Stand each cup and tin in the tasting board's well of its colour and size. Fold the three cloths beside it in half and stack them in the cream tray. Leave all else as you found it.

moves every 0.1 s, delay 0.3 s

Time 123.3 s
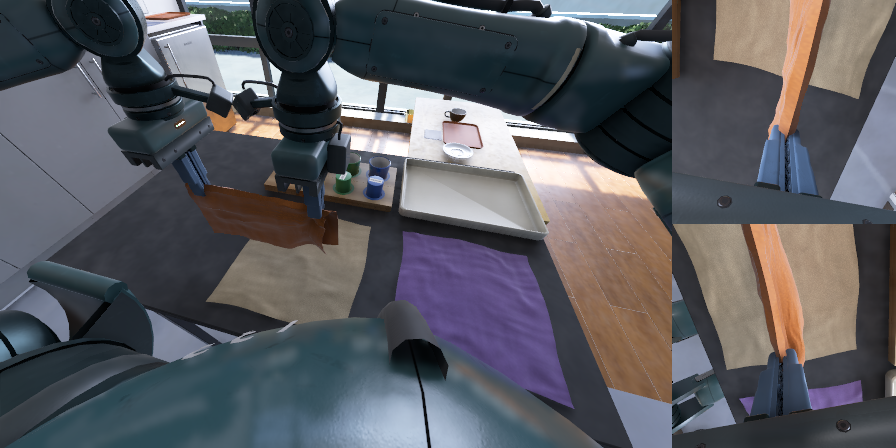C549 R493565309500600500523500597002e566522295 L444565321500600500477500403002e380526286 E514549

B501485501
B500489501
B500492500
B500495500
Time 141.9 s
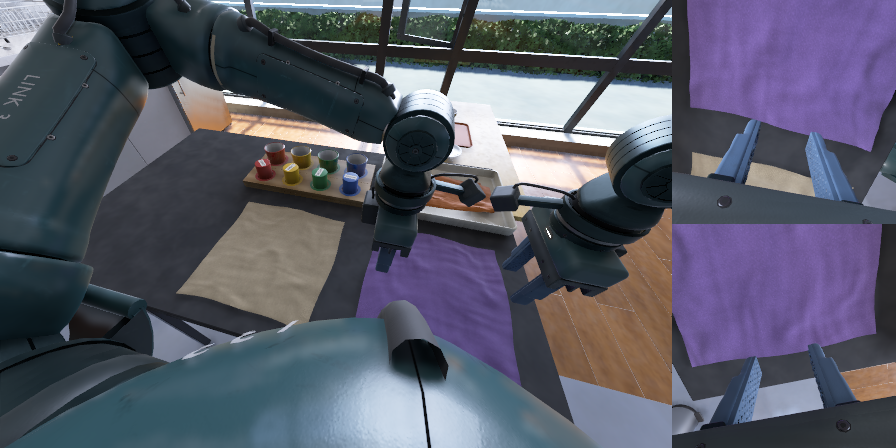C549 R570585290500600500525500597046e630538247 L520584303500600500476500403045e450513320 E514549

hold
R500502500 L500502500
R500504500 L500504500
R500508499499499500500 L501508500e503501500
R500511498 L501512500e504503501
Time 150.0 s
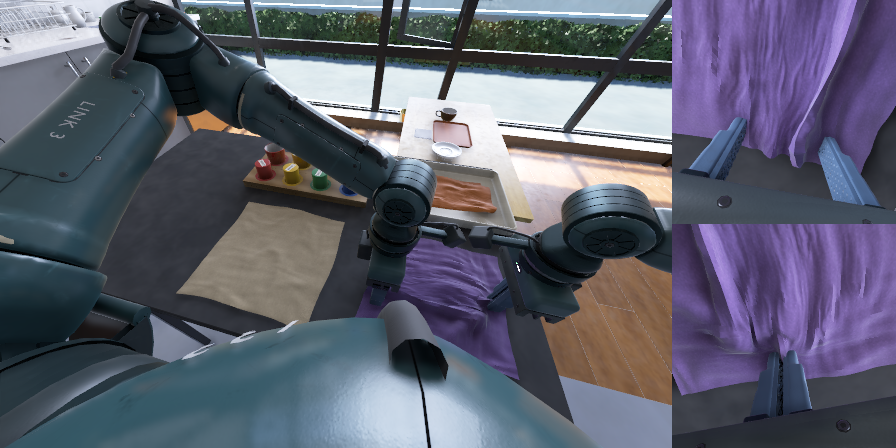C549 R569601289499600500524500597002e631544245 L520601299500600500475500403069e454521323 E514549

L500502500499500500506
hold
L500502500
hold
L500502501500500501506
hold
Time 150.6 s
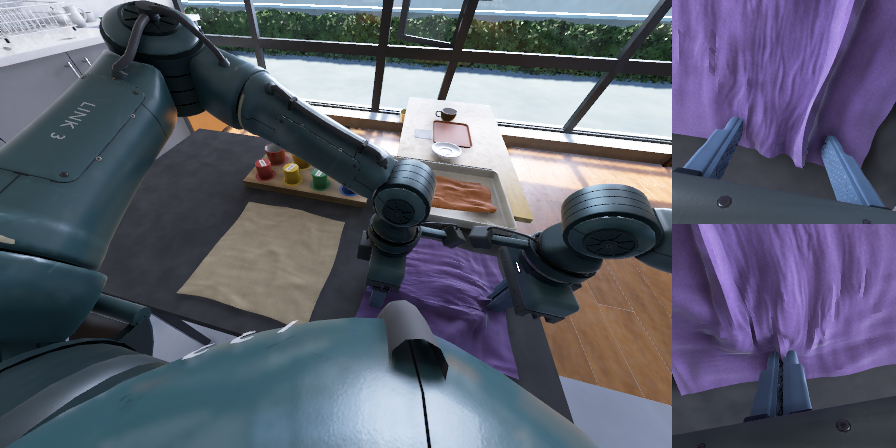C549 R569601289500600500524500597002e631544245 L520601299500600500475500403075e454521323 E514549

L500502501e501497499
hold
L500502500499500500506
hold
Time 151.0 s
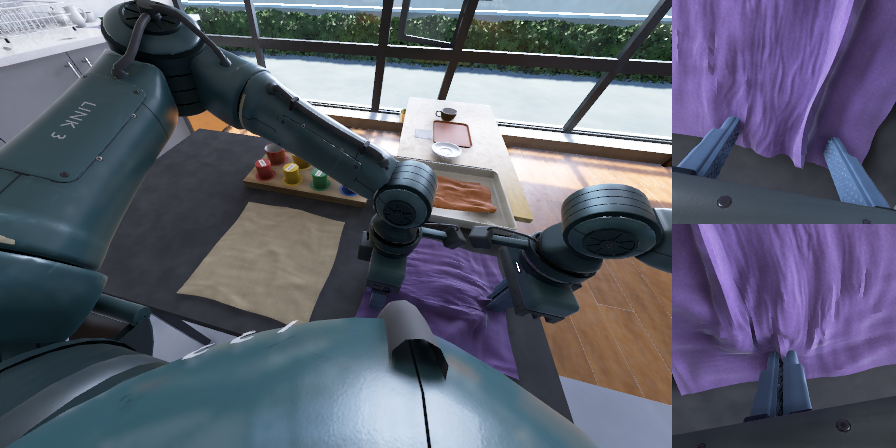C549 R569601289499600500524500597002e631544245 L520601299499600500475500403080e454521323 E514549

hold
hold
L500502500500500500506
hold
hold
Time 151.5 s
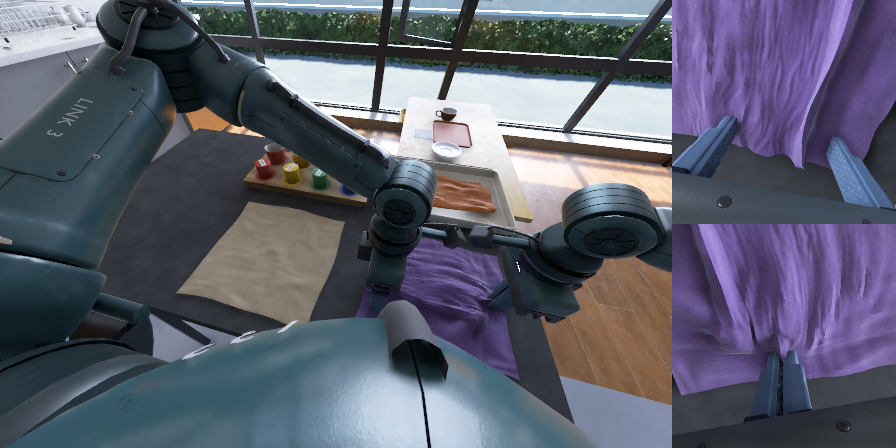C549 R569601289500600500524500597002e631544245 L520601299500600500475500403086e454520322 E514549

hold
L500502500499500500506
hold
L500502500
hold
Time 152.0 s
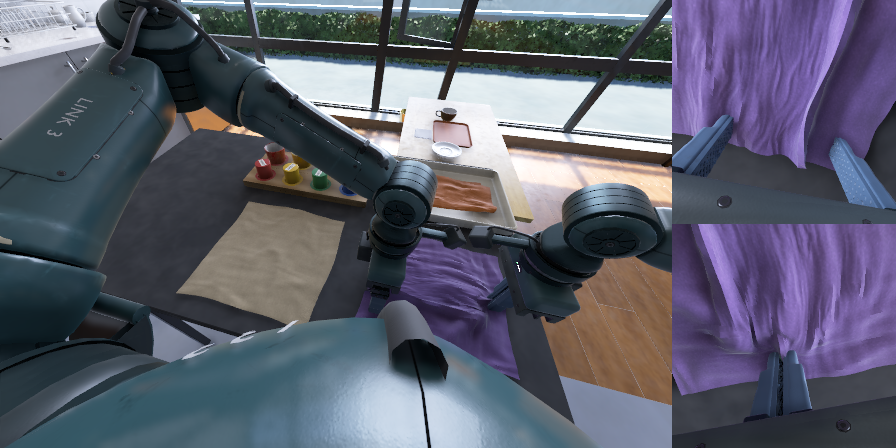C549 R569601289499600500524500597002e631544245 L520601298500600500475500403092e454520322 E514549

L500502500500500501506
L500502499
L500502500499500500500
hold
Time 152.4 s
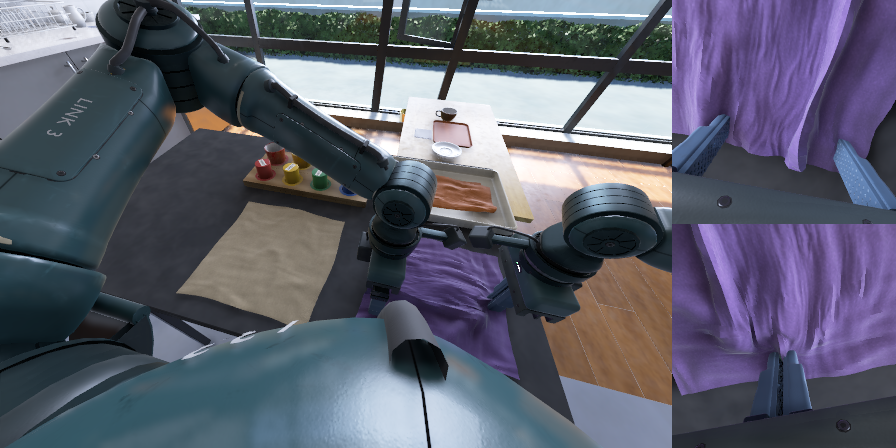C549 R569601289500600500524500597002e631544245 L520601298500600500475500403101e454520322 E514549

L500502500500500500506
L500502499
hold
hold
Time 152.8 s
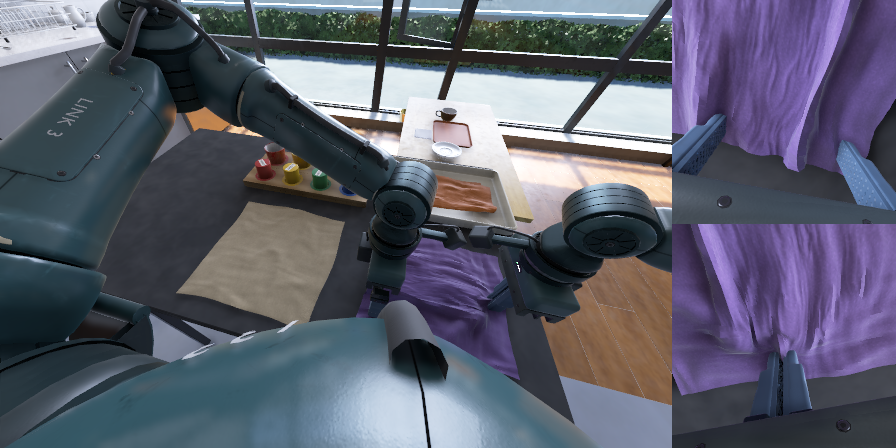C549 R569601289500600500524500597002e631544245 L520601298500600500475500403107e455520322 E514549

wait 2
L500501500501500500500
L500501500502500499500
L500501500503500499500
L500501500504500499500
hold
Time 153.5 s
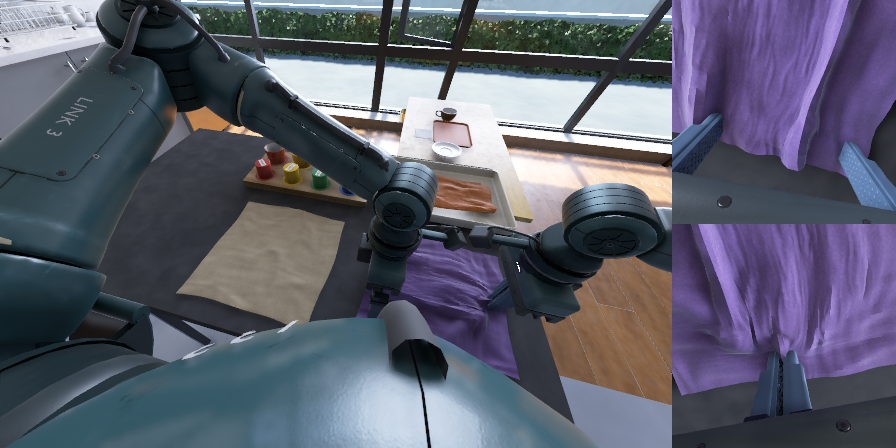C549 R569601289499600500524500597002e631544245 L520600298500600501475501403109e455519322 E514549

hold
hold
L499503497
L498503495
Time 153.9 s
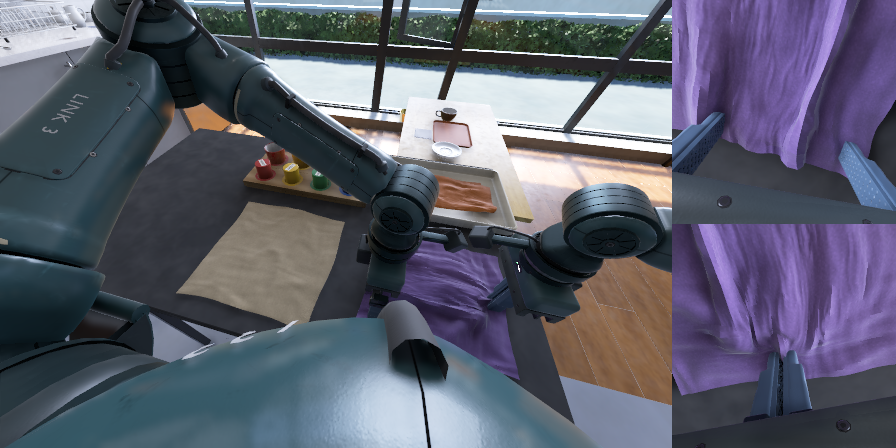C549 R569601289499600500524500597002e631544245 L520600298501600504475505403109e455518322 E514549

L498503493
L498503492
L498503492
L497503492
L497503493
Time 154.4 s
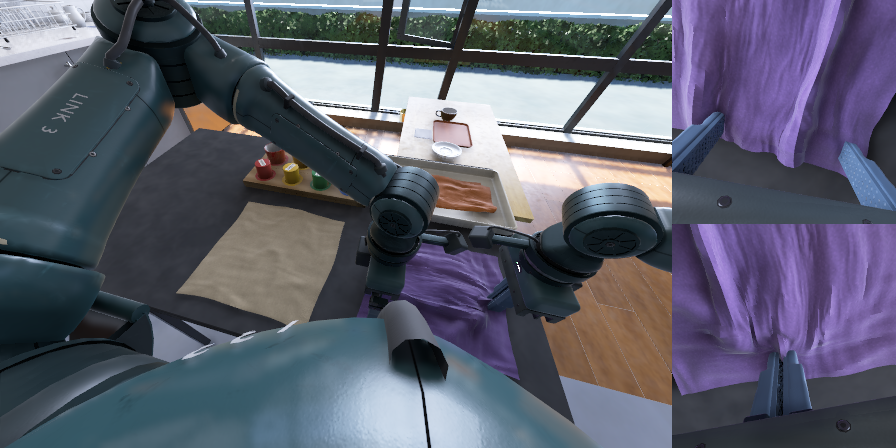C549 R569601289499600500524500597002e631544245 L520600297501600505476505403108e455518322 E514549

L498503493
L498503492
L497503492
L497503492
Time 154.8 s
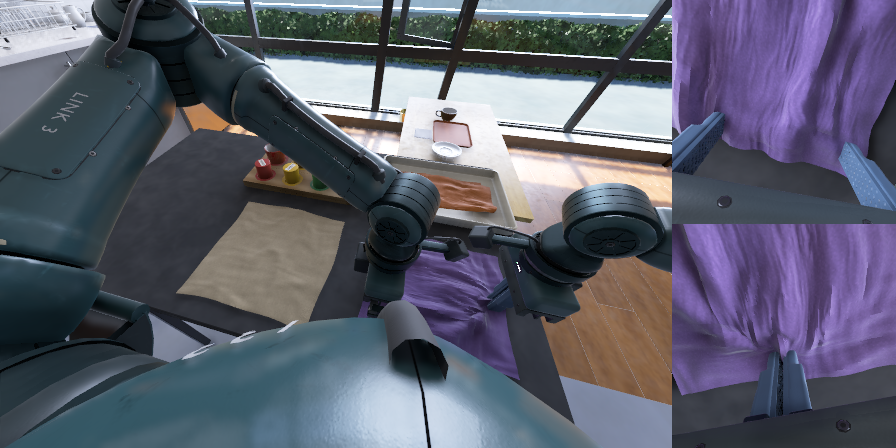C549 R569601289499600500524500597002e631544245 L519600294501600505476505403108e456518321 E514549

L498503493
L498503493
L498503492
hold
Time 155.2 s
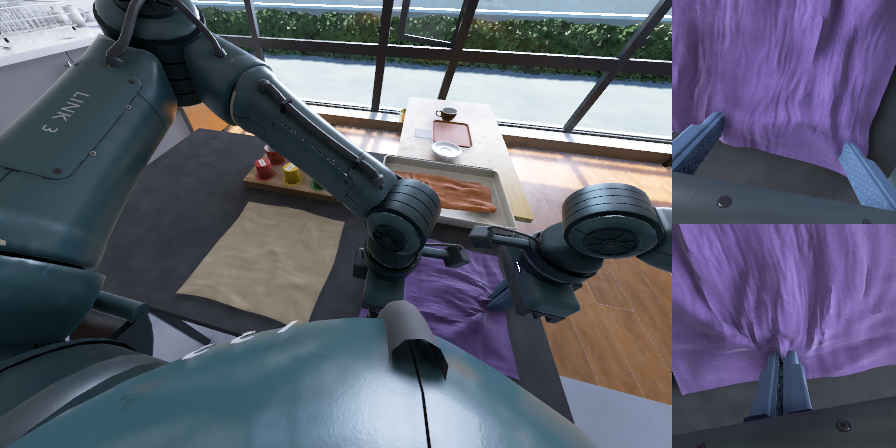C549 R569601289499600500524500597002e631544245 L518600291501600505476505403108e456517321 E514549

hold
hold
L499502498500500500500
L499500498
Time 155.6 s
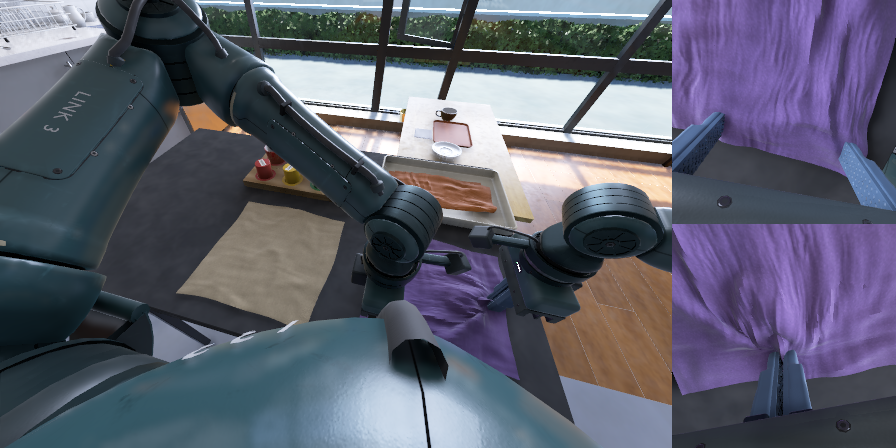C549 R569601289499600500524500597002e631544245 L518600289501600505476505403108e457517321 E514549

L500497500499500501500
L501493502498500501491
L503492505
L504494508499500500473
L506496511
